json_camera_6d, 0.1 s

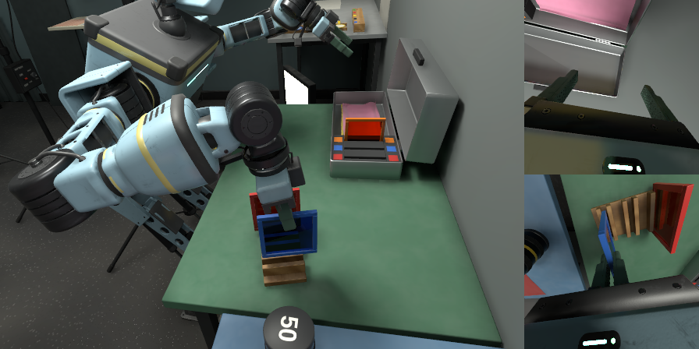R 44 77 577, 27 77 58, -5 -59 81, 8. L 267 -401 1056, 81 54 23, 19 -60 78, 110. Base. Camera 542, -9 -81 -58
{"right": {"position": [0.044, 0.077, 0.577], "rotation": [-0.961, 0.247, 0.125, -0.047, -0.590, 0.806], "gripper": 0.008}, "left": {"position": [0.267, -0.401, 1.056], "rotation": [-0.560, 0.583, 0.588, 0.186, -0.603, 0.775], "gripper": 0.110}, "base": [0.000, 0.000, 0.000]}

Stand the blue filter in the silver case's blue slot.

{"right": {"position": [0.089, 0.057, 0.576], "rotation": [-0.962, 0.227, 0.153, -0.012, -0.593, 0.805], "gripper": 0.000}, "left": {"position": [0.269, -0.401, 1.056], "rotation": [-0.561, 0.582, 0.588, 0.186, -0.603, 0.775], "gripper": 0.110}, "base": [0.000, 0.000, 0.000]}
